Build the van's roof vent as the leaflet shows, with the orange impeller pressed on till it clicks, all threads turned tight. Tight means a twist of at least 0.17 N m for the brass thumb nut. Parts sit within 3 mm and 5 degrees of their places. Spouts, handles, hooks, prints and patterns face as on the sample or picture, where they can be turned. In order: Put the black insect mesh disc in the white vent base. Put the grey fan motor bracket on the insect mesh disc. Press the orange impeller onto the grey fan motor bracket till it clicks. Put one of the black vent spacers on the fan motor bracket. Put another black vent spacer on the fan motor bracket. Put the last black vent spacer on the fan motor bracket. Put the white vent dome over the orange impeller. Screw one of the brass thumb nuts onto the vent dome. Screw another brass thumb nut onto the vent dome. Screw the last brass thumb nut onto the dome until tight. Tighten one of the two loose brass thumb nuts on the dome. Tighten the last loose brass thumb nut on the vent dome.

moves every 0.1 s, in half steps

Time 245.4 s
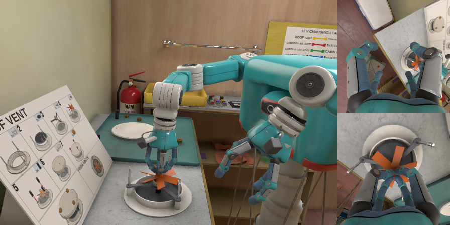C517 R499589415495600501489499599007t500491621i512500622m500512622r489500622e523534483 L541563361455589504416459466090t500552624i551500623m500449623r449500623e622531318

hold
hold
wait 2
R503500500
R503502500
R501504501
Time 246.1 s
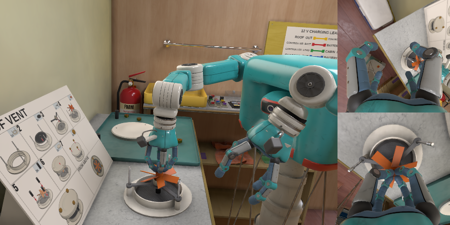C517 R499589414495600500489499599007t500491621i512500622m500512622r489500622e523534483 L541563361455589503416459466090t500552624i551500623m500449623r449500623e622531318

hold
hold
hold
R501496499500504500500t500508495i483500490m500484490r516500490
Rt500499499i495500496m500495496r505500496
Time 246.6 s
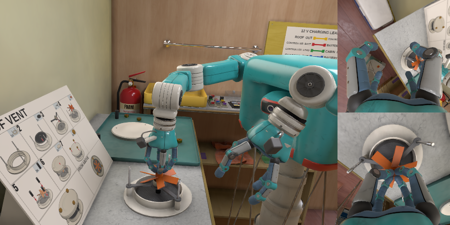C517 R499589414495600501491499600007t500491621i512500622m500512622r489500622e524534483 L541563361455589503416459466090t500552624i551500623m500449623r449500623e622531318

Rt500488501i508500500m500508500r491500500
R501496501500498500500t500484503i513500502m500513502r487500502
R501488504500496500500t500486503i515500503m500514503r485500503
R500478511t500493501i509500501m500509502r491500502
R492468532499500501500t500498500m500503500
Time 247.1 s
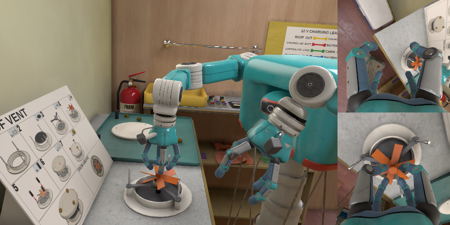C517 R499586416495600500489499599036t500475623i525500623m500524623r475500623e523533484 L541563361455589504416459466090t500552624i551500623m500449623r449500623e622531318

R481466559497502503500m500501500r499500500e460498569
R475474585491508511500
R471482601484514518500
R469488613475520526500
R470492615468524533500i499500500
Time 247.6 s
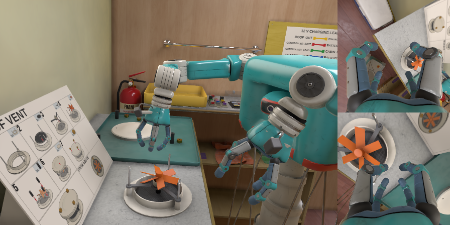C517 R492582437481598490498510599036t500475623i525500623m500525623r475500623e511534515 L541563361455589504416459466090t500552624i551500623m500449623r449500623e622531318

R473496615466524531500
R473496615471526527500
R470496615481528518500
R467498615490528510500
R467498615494528503500
